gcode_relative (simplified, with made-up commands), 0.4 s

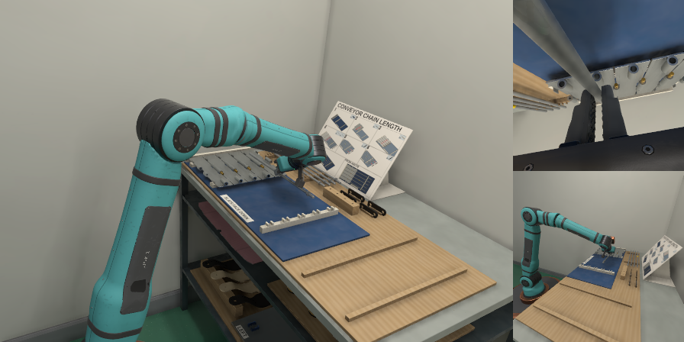R 565 587 95, -29 70 -66, -92 -38 -1, 9. Camera 266 -774 705, 14 90 -40, 99 -13 7

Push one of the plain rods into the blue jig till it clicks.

G91 G1 X-35.9 Y-88.9 Z2.9 A-0.4 B0.2 C-0.1 S0.0
